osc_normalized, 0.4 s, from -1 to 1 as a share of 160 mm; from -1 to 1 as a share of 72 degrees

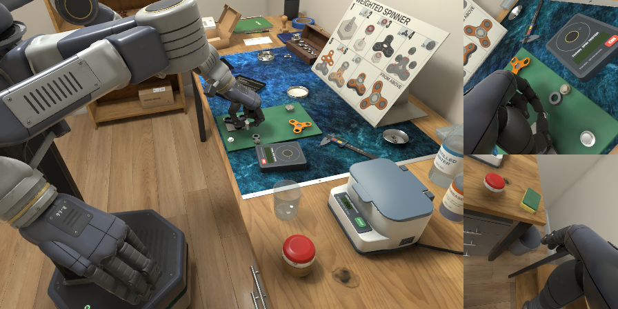R 267 -471 187, 0 0 -100, 94 -34 0, 96, tips 15 -12 123, 21 106 124, 4 106 125, -13 107 122, -28 104 102. L 515 49 32, 0 0 -100, -99 16 0, 2, tips 18 -34 106, 19 -58 108, 7 -45 64, -10 -42 58, -22 -41 52. Base. Camera 429 -732 594, 3 76 -65, 100 -9 -5

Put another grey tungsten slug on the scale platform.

[-0.001, 0.002, 0.001, 0.000, 0.000, 0.000, -1.00, 0.000, 0.000, 0.000, 0.000, 0.000, 0.000, 0.000, 0.000, 0.000, 0.000, 0.000, 0.000, 0.000, 0.000, 0.000, -0.104, 0.396, 0.065, 0.002, 0.006, -0.006, 1.00, 0.000, 0.000, 0.000, 0.000, 0.000, 0.000, 0.000, 0.000, 0.000, 0.000, 0.000, 0.000, 0.000, 0.000, 0.000, 0.000, 0.000, 0.000]
